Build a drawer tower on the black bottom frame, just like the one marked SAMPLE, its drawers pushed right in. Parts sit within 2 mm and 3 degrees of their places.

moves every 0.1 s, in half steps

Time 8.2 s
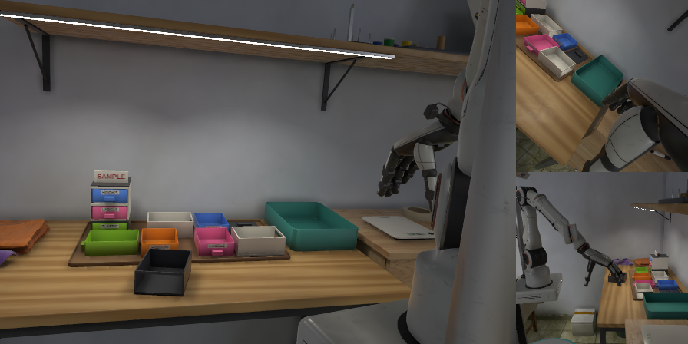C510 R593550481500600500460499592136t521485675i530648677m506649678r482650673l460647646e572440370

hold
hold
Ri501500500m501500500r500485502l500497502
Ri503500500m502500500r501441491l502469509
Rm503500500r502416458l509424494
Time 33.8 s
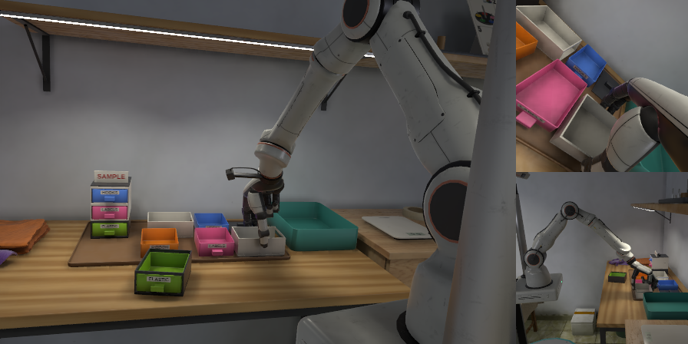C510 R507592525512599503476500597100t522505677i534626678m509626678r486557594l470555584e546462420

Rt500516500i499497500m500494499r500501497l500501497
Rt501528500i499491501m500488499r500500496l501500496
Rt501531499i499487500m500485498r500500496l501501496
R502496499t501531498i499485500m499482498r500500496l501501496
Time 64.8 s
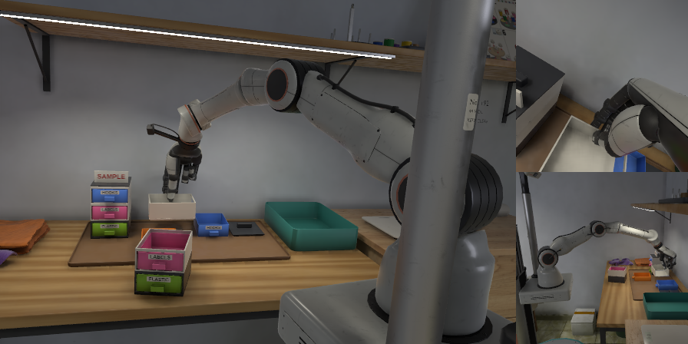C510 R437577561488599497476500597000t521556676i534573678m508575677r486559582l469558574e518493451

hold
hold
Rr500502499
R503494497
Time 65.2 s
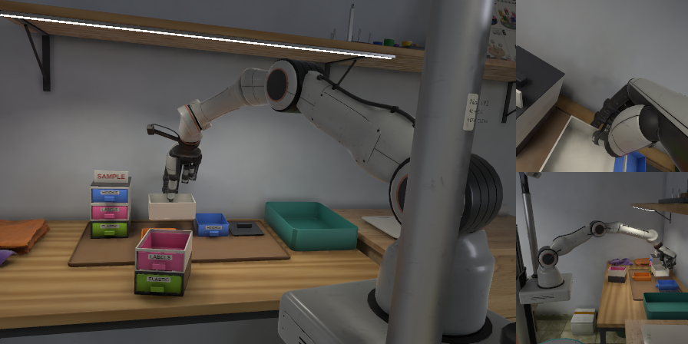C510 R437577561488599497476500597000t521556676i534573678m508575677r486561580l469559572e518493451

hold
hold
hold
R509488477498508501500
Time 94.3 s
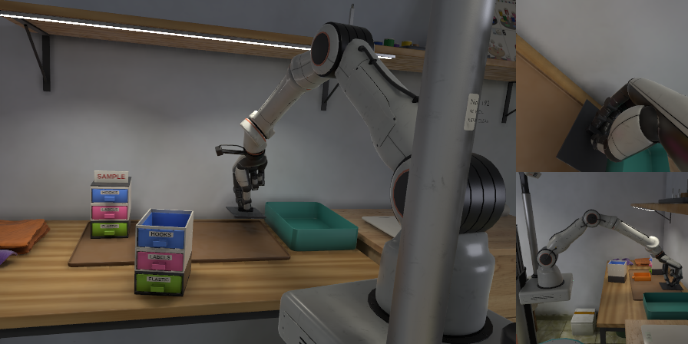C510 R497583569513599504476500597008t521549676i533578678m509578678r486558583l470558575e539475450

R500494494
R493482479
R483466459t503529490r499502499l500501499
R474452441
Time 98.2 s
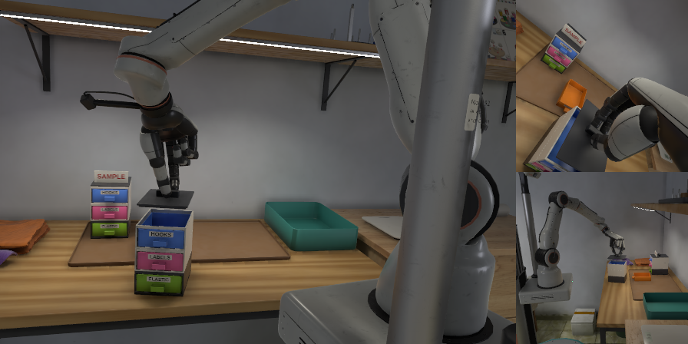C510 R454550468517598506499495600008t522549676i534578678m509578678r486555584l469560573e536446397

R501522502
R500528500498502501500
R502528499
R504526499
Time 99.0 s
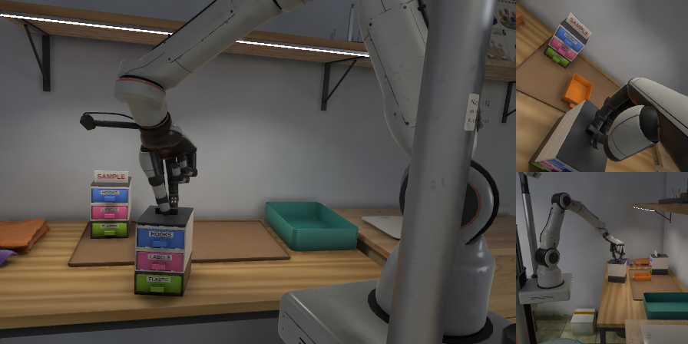C510 R453560468517598504500496600008t522549676i534578678m509578678r486555584l469560573e532448399

R504506499
R504504499
R502504499
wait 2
R502500499t502522493i498489496m499489495r500499501
R502498499t501507498i499496499m500496498
R502496499t500499500i500501500m500501500r500501500
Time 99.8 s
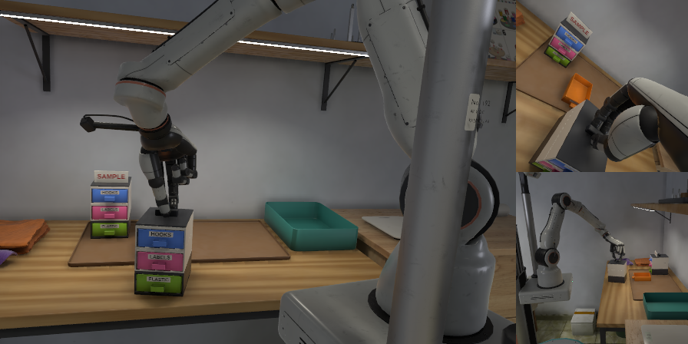C510 R453561468517598504500496600009t522548676i534578678m510579678r486554585l469560573e531449399

Rt500499500i500501500m500501500r500501499
R502496499t500499500i500502500m500502500
R504492499t500498500i500502500m500502500
R504480499t500495500i500507500m500507500r500500502l500499502
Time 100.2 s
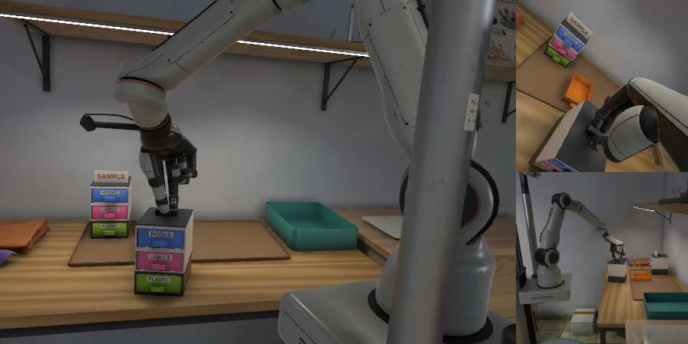C510 R453560468517598504500496600013t522546677i534581678m510581678r486555584l469560573e532448399

R503468497t500490500i500513500m500513500r500500503l500500504
R503456489t500486500i499516500m499516500r500502506l500498505
R507450478t500484500i500518500m499517500r500501505l501497508
R511450464t500483500i500518500m500517500r500501505
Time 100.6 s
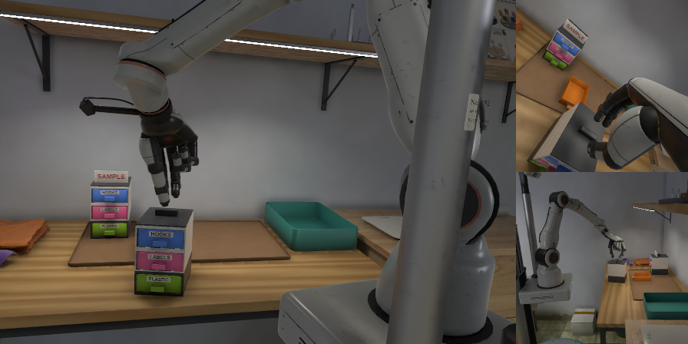C510 R454552465517599504500496600045t521532677i534598678m509598678r486556590l469557578e536446397

R515452453t500483500i500518500m500518500l501499503
R516452448t500482500i500517500m500518500r500501502l501500502
R516456448t500488500i500512500l501500502
R513462455t500495500r500501501
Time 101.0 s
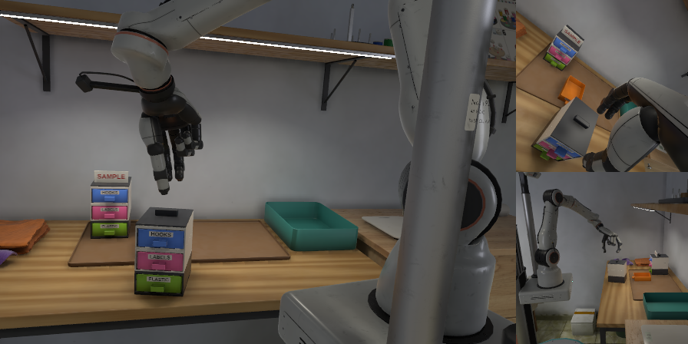C510 R457542455516599505500495600088t521511677i534620678m509620678r486557593l470556583e544443392

R511470464l500499502
R507484480
hold
hold
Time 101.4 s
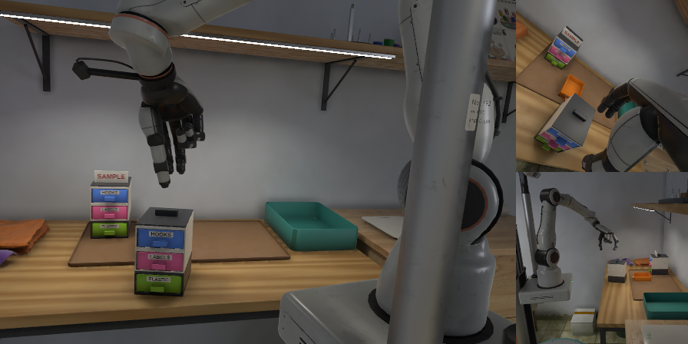C510 R458538450517599504500495600090t521511677i534622678m509622678r486557594l470555585e547443391

hold
R502498499
hold
hold
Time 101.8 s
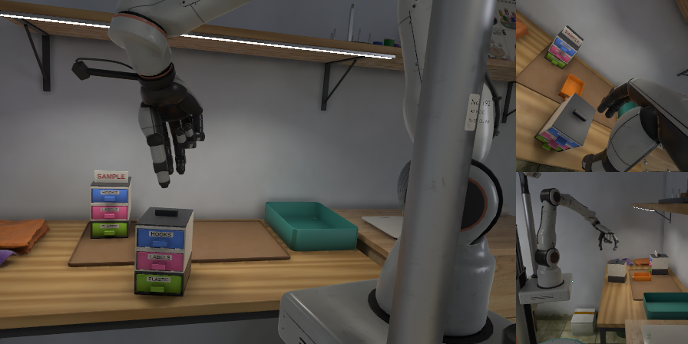C510 R458538450517598504500496600090t521511677i534622678m509622678r486557594l470555585e547443391

hold
hold
hold
hold
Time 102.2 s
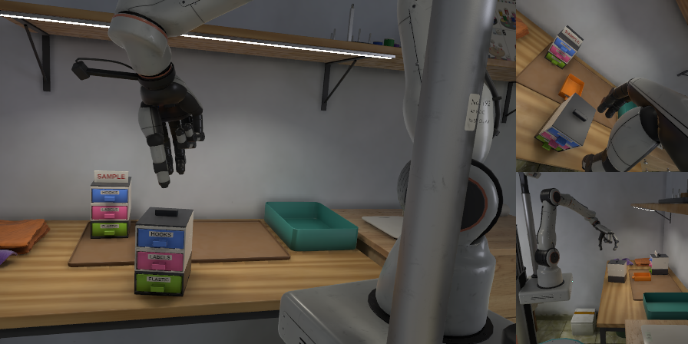C510 R458538450517598504500496600090t521511677i534622678m509622678r486557594l470555585e547443391

done
